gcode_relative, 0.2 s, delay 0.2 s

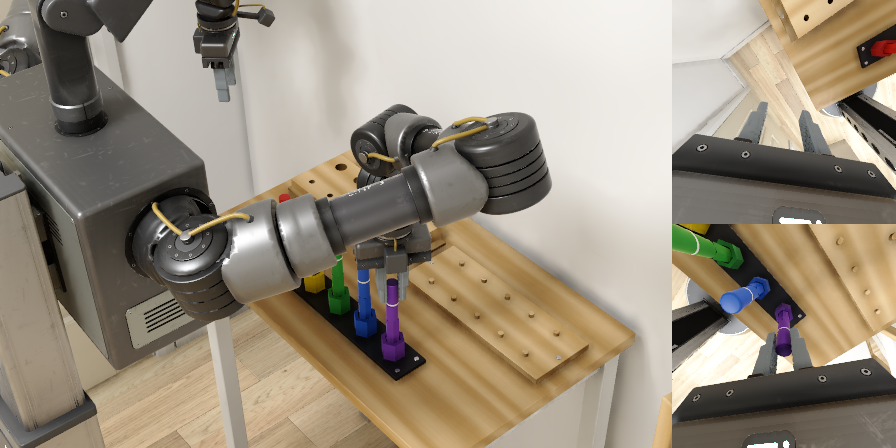R 401 -201 142, 0 0 -100, 88 -48 0, 19. L 450 336 231, 1 0 -100, -68 -73 0, 45. Base. Camera -373 -1194 1316, 44 64 -64, 80 -59 -5

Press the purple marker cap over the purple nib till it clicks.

T1 G91 G1 X-0.1 Y-0.2 Z-5.3 A0.0 B0.0 C0.0 S8.8
